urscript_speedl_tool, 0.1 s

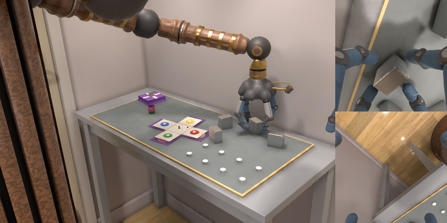R 423 356 620, 0 100 0, -65 0 76, 195, tips 0 -110 179, 109 0 179, 0 109 179, -109 0 179. L 293 551 1153, 0 100 1, 32 1 -95, 76, tips 0 47 179, 42 0 179, 0 -48 179, -43 0 178. Camera 598, -3 39 92, 100 7 0

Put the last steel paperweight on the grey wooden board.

speedl(in_tool([0.000, 0.000, 0.000, 0.00, 0.00, 0.00]), a=5) # right
rq_move(0) # right
set_thumb([0.000, 0.000, 0.000]) # right
set_index([0.000, 0.000, 0.000]) # right
set_middle([0.000, 0.000, 0.000]) # right
set_ring([0.000, 0.000, 0.000]) # right
speedl(in_tool([0.000, 0.000, 0.000, 0.00, 0.00, 0.00]), a=5) # left
rq_move(128) # left
set_thumb([0.000, 0.000, 0.000]) # left
set_index([0.013, 0.000, -0.001]) # left
set_middle([0.000, 0.000, 0.000]) # left
set_ring([-0.011, -0.001, -0.001]) # left
